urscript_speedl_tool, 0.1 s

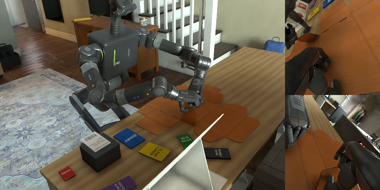R 203 671 1057, 33 94 3, 94 -33 10, 26, tips 16 18 107, 16 75 108, 6 43 74, -10 40 66, -22 39 60. L 228 729 1222, 0 100 -1, 49 0 87, 26, tips 17 -18 107, 16 -75 107, 6 -44 74, -10 -40 66, -22 -39 60. Base. Camera 728, -3 48 88, 100 6 0

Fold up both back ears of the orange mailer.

speedl(in_tool([0.033, 0.011, 0.111, 0.21, -0.20, 0.59]), a=5) # right
rq_move(188) # right
set_thumb([0.000, 0.000, 0.000]) # right
set_index([0.000, 0.000, 0.000]) # right
set_middle([0.000, 0.000, 0.000]) # right
set_ring([0.000, 0.000, 0.000]) # right
set_little([0.000, 0.000, 0.000]) # right
speedl(in_tool([0.000, 0.000, 0.000, 0.00, 0.00, 0.00]), a=5) # left
rq_move(181) # left
set_thumb([0.000, 0.000, 0.000]) # left
set_index([0.000, 0.000, 0.000]) # left
set_middle([0.000, 0.000, 0.000]) # left
set_ring([0.000, 0.000, 0.000]) # left
set_little([0.000, 0.000, 0.000]) # left
set_base([0.000, 0.000, 0.00])
